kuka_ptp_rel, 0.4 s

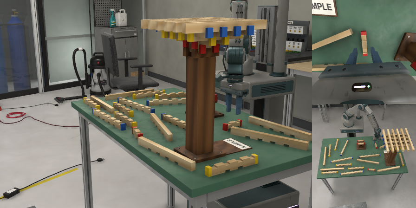R joints -49 41 0 103 0 36 39, 392 392 858, 0 1 -100, 18 -98 0, 40. Torso joints 529. Base. Camera 1345 1601 1293, -43 -87 -26, -89 45 -1

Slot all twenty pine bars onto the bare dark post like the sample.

PTP_REL {A1 0.19, A2 3.53, A3 -0.03, A4 -0.10, A5 -0.05, A6 -3.45, A7 -0.18}
